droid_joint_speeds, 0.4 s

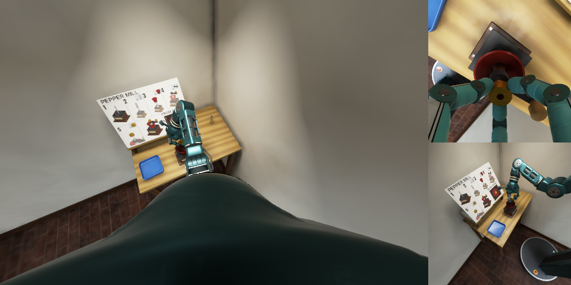R joints -10 33 74 43 -113 89, 517 150 177, 0 1 -100, 44 -90 -1, 21, tips 0 -17 152, 17 10 152, -17 10 152. Torso joints 837. Base. Camera 97 -5 875, 50 -4 -87, -8 -100 0

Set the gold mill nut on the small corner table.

[0.09, -0.12, 0.38, 0.03, 0.12, 0.54, 0.96, 0.000, -0.012, 0.007, 0.013, 0.005, 0.011, -0.013, 0.008, 0.011, 0.000, 0.000, 0.000, 0.000]
